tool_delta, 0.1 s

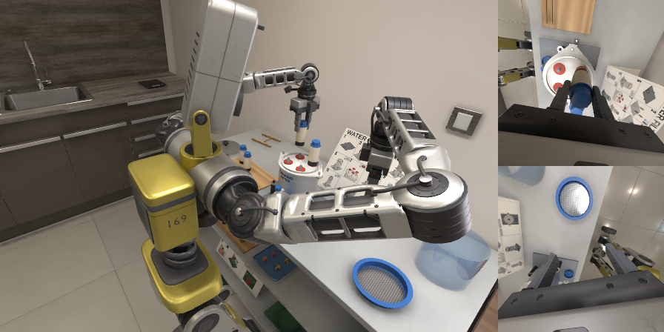R 330 415 581, 0 100 0, -44 0 -90, 88. L 221 432 1000, 0 100 0, 84 0 55, 39. Base. Camera 767, 1 53 85, 100 -3 0

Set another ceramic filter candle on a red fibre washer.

R499500500 L490502520500499491490 B500500500
